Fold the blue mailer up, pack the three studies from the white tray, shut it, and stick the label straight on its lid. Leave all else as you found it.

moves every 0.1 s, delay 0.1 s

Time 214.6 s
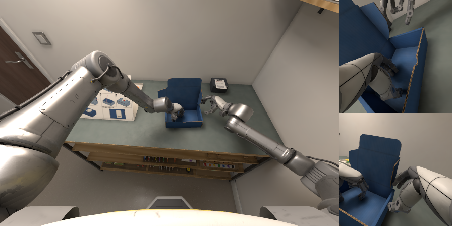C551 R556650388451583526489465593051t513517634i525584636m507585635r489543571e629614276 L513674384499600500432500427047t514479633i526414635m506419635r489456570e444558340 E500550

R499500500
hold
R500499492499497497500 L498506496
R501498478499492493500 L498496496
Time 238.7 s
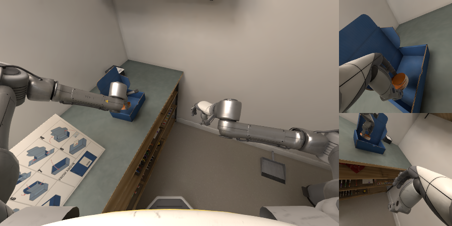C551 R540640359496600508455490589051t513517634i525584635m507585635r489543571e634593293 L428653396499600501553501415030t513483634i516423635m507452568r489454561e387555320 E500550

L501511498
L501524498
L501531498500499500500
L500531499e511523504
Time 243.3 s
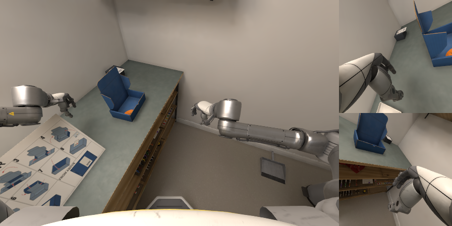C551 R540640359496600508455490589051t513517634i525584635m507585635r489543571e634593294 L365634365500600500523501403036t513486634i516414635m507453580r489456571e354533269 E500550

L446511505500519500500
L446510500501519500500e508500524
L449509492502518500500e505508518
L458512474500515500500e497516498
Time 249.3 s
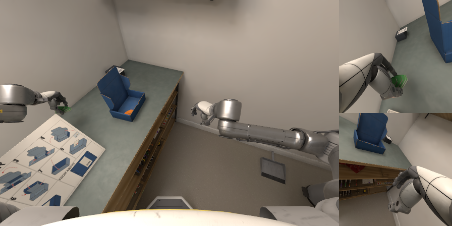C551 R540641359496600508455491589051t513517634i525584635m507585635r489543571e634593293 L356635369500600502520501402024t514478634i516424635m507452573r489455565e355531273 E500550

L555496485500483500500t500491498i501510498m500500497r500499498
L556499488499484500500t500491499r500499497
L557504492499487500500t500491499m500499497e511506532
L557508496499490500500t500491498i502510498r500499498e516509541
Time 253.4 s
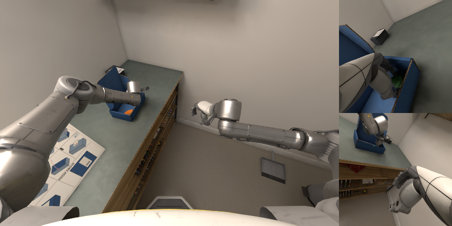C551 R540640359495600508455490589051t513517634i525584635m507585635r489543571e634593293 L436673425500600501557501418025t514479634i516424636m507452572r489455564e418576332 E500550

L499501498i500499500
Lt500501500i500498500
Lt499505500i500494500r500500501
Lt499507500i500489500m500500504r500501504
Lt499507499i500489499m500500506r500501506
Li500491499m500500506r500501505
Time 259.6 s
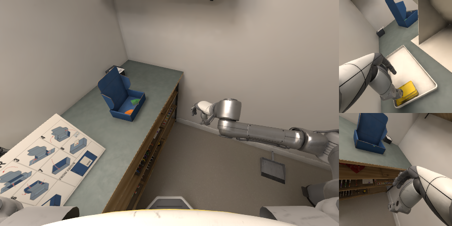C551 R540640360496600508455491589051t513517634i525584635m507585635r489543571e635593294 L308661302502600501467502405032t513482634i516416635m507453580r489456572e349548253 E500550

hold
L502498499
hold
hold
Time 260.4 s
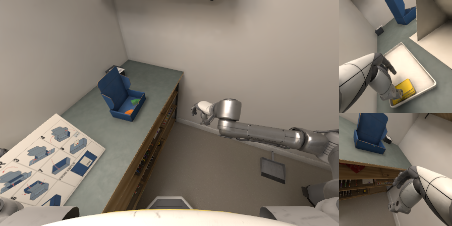C551 R540641359496600508455491589051t513517634i525584635m507585635r489543571e635593294 L308665302501600501468501405032t513482634i516416635m507453580r489456572e349551254 E500550

hold
hold
L501500499t500502500i500499500
L500501499t499505500i500495500
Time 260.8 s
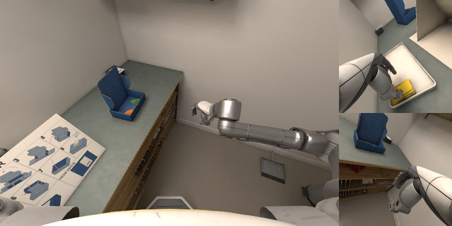C551 R540640359496600508455491589051t513517634i525584635m507585635r489543571e635593294 L308665302501600501468501405032t513482634i516416635m507453580r489456572e349550254 E500550

L500501498t499506500i500494500
L500502498i500495500
L501505498
L501508499
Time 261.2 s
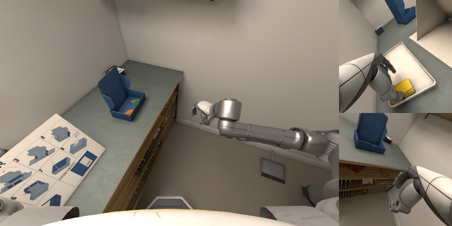C551 R540640359496600508455491589051t513517634i525584635m507585635r489543571e635593294 L308666302501600501468501405040t512488634i516410635m507453580r489456572e349552254 E500550

L501508499
L501507500
L503504504
L504500507
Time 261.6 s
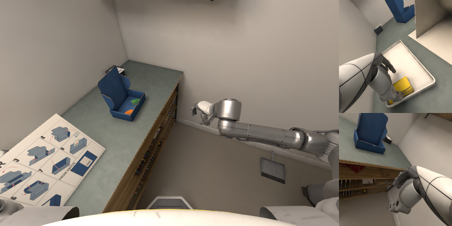C551 R540640359496600508455491589051t513517634i525584635m507585635r489543571e635593294 L308670302501600501468501405041t512488634i516410635m507453580r489456572e349555255 E500550

L505499509
L504498510
L504498510
L504499509
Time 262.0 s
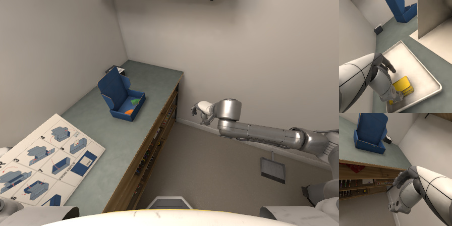C551 R540640359496600508455491589051t513517634i525584635m507585635r489543571e635593294 L309670306501600501468501405041t512488634i516410635m507453580r489456572e349556257 E500550

L504499505
L502498501
L499498496
L496499493
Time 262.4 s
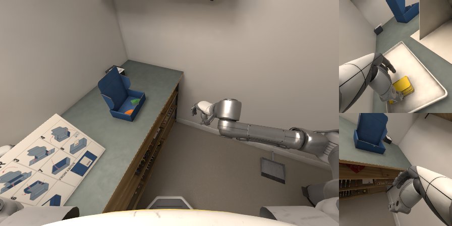C551 R540640359496600508455491589051t513517634i525584635m507585635r489543571e635593294 L310670308501600501468501405041t512488634i516410635m507453580r489456572e349556257 E500550

L495499491
L495499492
L497498495
hold
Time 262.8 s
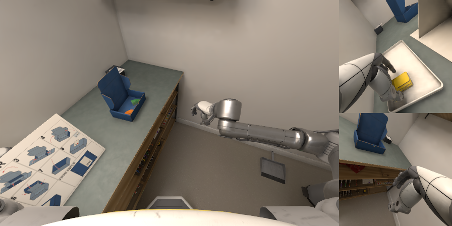C551 R540640359496600508455491589051t513517634i525584635m507585635r489543571e635593294 L307670305501600501468501405041t512488634i516410635m507453580r489456572e349557257 E500550

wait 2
L501499499
L501500499
L502503499
L502506499
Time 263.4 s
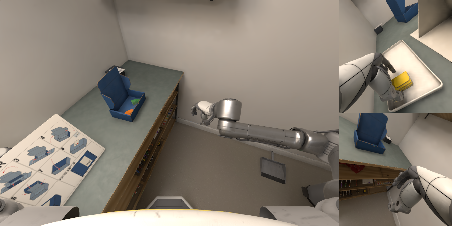C551 R540640359496600508455491589051t513517634i525584635m507585635r489543571e635593294 L307670305501600501468501405041t512488634i516410635m507453580r489456572e349557257 E500550

L502507499501501501500
L502507499
L502504499
hold
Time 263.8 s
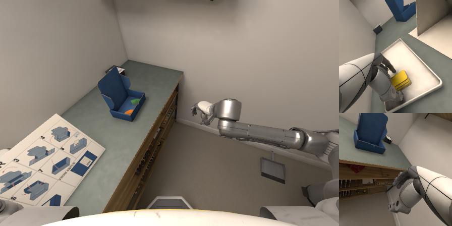C551 R540640359496600508455491589051t513517634i525584635m507585635r489543571e635593294 L308673305500600502467502406041t512489634i516410635m507453580r489456572e349560257 E500550

hold
hold
Lt501496500i500504500
Lt501495500i500505500
Li500505500
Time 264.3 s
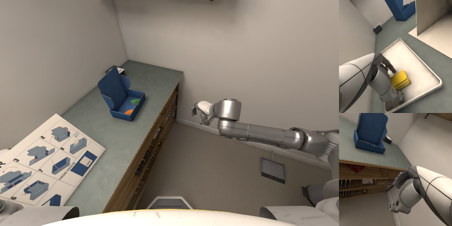C551 R540641359496600508455491589051t513517634i525584635m507585635r489543571e634593294 L307674305500600501467501406041t512489634i516411635m507453580r489456572e349560257 E500550

Lt501496500i500505500
Li500505500
Li500505500
Lt500502500i500505500
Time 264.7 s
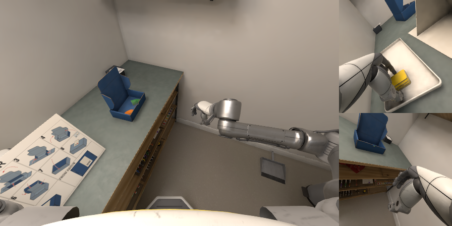C551 R540640360496600508455491589051t513517634i525584635m507585635r489543571e634593294 L307673305500600501467501406036t512487634i516417635m507453580r489456572e349560257 E500550

Li500505500
Li500505500
Li500505500
Li500506500
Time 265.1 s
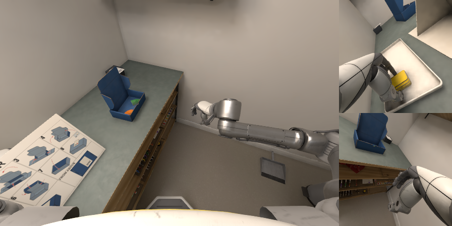C551 R540641359496600508455491589051t513517634i525584635m507585635r489543571e634593294 L308673306500600501467501406035t512488634i516421636m507453580r489456572e349560257 E500550

Li500506500
Li500506500
Li500507499
Li501508499
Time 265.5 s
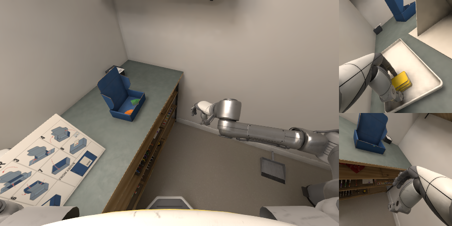C551 R540640359496600508455491589051t513517634i525584635m507585635r489543571e634593294 L308673306500600502467502406034t512489634i516425636m507453580r489456572e349560257 E500550

L501501498499500500500i501505499
Lt501493500i501505499r500500499
Lt501487500i501508498m500500497r500500497
Lt501487499
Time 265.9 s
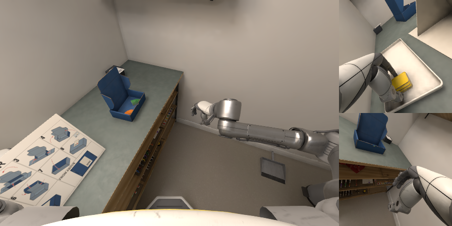C551 R540641359496600508455491589051t513517634i525584635m507585635r489543571e634593294 L308673306500600501467502406033t512490634i516428636m507453580r489456571e349560257 E500550

L501501498t501489500i501510498m500500496r500500497
Lt501490499m500500497r500500497
Lt500490499m500500497r500500497
Lt500490499m500500497r500500497
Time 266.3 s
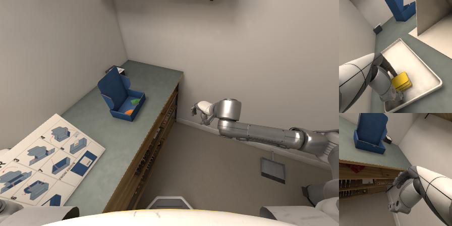C551 R540640359496600508455490589051t513517634i525584635m507585635r489543571e634593294 L307673306500600501467501406031t512487634i516428636m507453576r489456568e349560257 E500550

L501496498
L501488498t501490499m500500497r500499497
L502475502
L504462505t501490499m500500497r500499497e499468495
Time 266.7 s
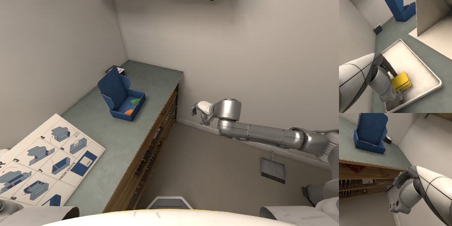C551 R540640359496600508455491589051t513517634i525584635m507585635r489543571e635593294 L308672305500600501467501406031t512487634i516428636m507453573r489456564e349558257 E500550

L510461516500498500500e501466497
L517469533500496499500t501490499m500499497r500499498
L522478544500495499500
L523481548500495500500
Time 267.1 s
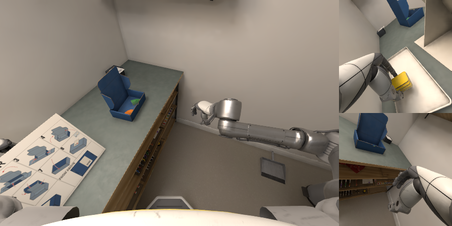C551 R540640360496600508455490589051t513517634i525584635m507585635r489543571e635593294 L311657314500600501470501405031t512487634i516428636m507452569r489455561e349545255 E500550

L523481548500495500500
L524481548501495500500
L524481547501495500500
L524481547501495500500
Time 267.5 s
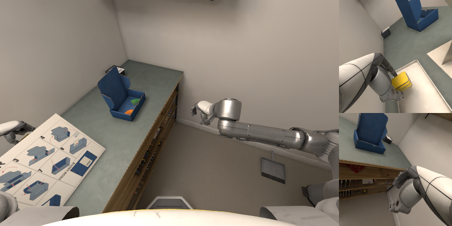C551 R540640359496600508455491589051t513517634i525584635m507585635r489543571e635593294 L321650334500600501477501403031t512487634i516428636m507452568r489454561e350541259 E500550

L524481548500494500500
L524482548500494500500e509494530
L526481546501494500500
L531481543501493500500
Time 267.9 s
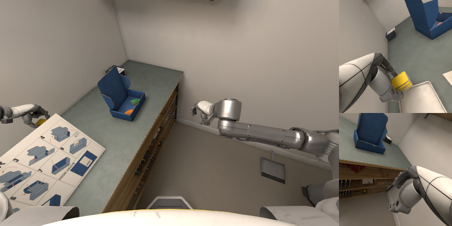C551 R540640359496600508455491589051t513517634i525584635m507585635r489543571e635593294 L330643356500600501486501401031t512487634i516428636m507452568r489454561e353539268 E500550

L539483532500489500500
L548486517500485500500
L554490503501483500500
L555493492501483501500e499493494
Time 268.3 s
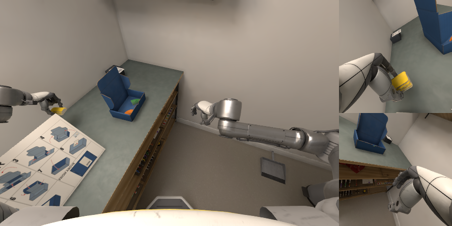C551 R540640359496600508455491589051t513517634i525584635m507585635r489543571e635592293 L346636370501600501502501400031t512487634i516428636m507452568r489454561e356532276 E500550

L555495486500482500500e497501493
L555496484499482500500e498507498
L555498485499482500500
L556499486499482500500
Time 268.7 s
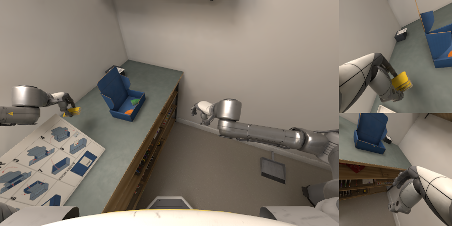C551 R540640359496600508455491589051t513517634i525584635m507585635r489543571e634593294 L370634366500600502528502404031t512487634i516428636m507452568r489454561e355531272 E500550

L557501491500483501500
L556505495499484501500e517510543
L555511500499485500500t500490500r500499499e523512551
L554516506499486500500e531517557
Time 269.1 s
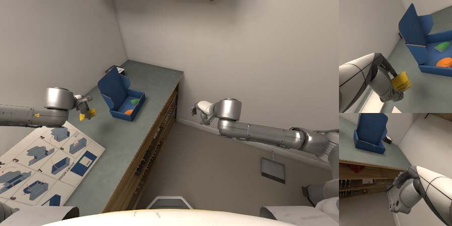C551 R540640359496600508455491589051t513517634i525584635m507585635r489543571e634593294 L393635362500600502552502415031t512487634i516428636m507452568r489454561e358535283 E500550

L553520510499487501500e535522557
L552521512500488501500e539524554
L550521515500488500500e543525550
L548519519500489500500e547523546
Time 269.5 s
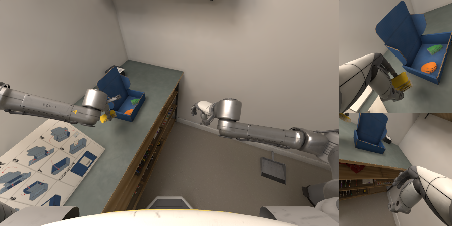C551 R540640359496600508455491589051t513517634i525584635m507585635r489543571e634593294 L416643366499600501568501427031t512487634i516428636m507452568r489453560e372543306 E500550

L540517528500492500500
L526512541500495500500
L514508550
L507505554t500490499e532511520
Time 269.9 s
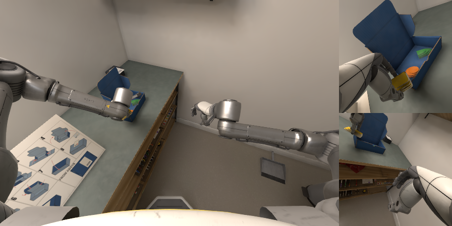C551 R540641359496600508455490589051t513517634i525584635m507585635r489543571e634593293 L432651379499600500577501436031t512487634i516428636m507452568r489453560e389553322 E500550

L497503553t500490499e528508516
L484501549t500490499
L475500539t500490499
L472501526t500490499
